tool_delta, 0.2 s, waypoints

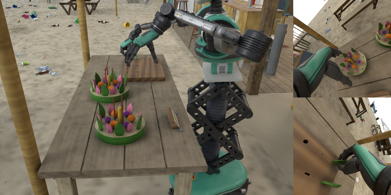R -149 569 1851, 7 96 26, -99 9 -6, 8, tips 15 35 124, 24 58 125, 6 58 125, -10 40 66, -21 39 60. L -18 331 981, 0 100 0, 98 0 18, 96, tips 15 12 123, 21 -106 124, 4 -106 125, -13 -107 122, -28 -104 102. Base. Camera 612, 0 45 89, 100 0 0

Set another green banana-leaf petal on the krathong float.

R500500500499500500492t500503500i500497499m500497499r500500500l501500500 L500499500 B500500500
